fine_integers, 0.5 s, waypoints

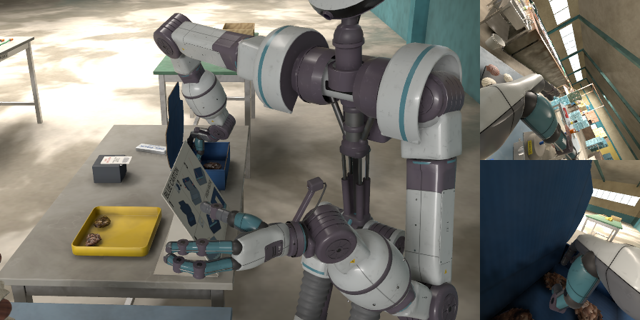R -223 -889 50, 20 -31 -93, -44 -88 19, 34, tips 24 22 139, 22 98 146, 9 55 83. L 633 90 452, 41 -91 11, -91 -40 8, 119, tips 21 13 152, 30 -130 154, 6 -130 154. Base. Camera 1192 737 942, -67 -64 -39, -69 73 -1
-22324,-88920,5030,27877,-6103,3892,3435,2356,2161,13883,2224,9768,14619,894,5504,8311,63307,8968,45247,14369,-8458,15184,11900,2142,1350,15195,2993,-12956,15361,579,-13007,15449,0,0,0

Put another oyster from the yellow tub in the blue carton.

-20493,-85885,13552,24588,-10208,4509,3946,2206,1662,14509,2159,9912,14623,895,5454,9246,63327,9036,45181,14372,-8451,15173,11900,2134,1348,15195,2992,-12955,15362,577,-13005,15450,-2,16,-2
